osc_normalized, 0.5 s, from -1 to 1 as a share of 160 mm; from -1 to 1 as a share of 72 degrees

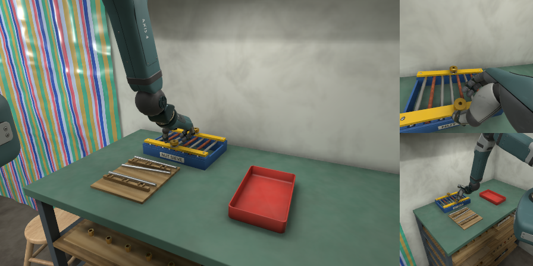R 638 -180 83, 45 31 -84, 54 -84 -2, 44, tips 15 18 124, 23 76 125, 6 77 125. Base. Camera -112 -331 393, 93 8 -36, 9 -100 0

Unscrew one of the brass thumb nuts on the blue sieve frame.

[0.017, 0.015, -0.065, -0.001, 0.001, 0.004, 0.43, 0.000, 0.018, 0.001, 0.000, -0.041, 0.000, 0.000, -0.049, 0.002, 0.000, 0.000, 0.000]
